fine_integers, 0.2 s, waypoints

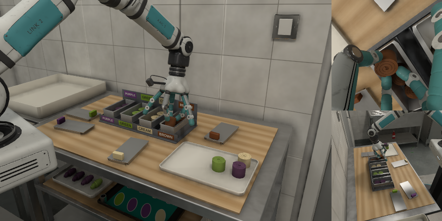R 620 -17 89, -27 -6 -96, 94 20 -27, 32, tips 0 -24 146, 94 -31 143, 14 19 146, -14 19 146, -99 -32 140. Base. Camera -31 -641 492, 65 65 -39, 70 -71 -2
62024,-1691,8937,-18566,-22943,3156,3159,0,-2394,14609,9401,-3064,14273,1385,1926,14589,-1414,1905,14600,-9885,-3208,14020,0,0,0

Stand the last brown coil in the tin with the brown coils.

61937,-1790,8588,-18582,-22960,3129,1635,0,-1978,14443,9364,-3051,14294,1140,1556,14405,-1244,1602,14451,-9398,-3032,14323,1,13,6
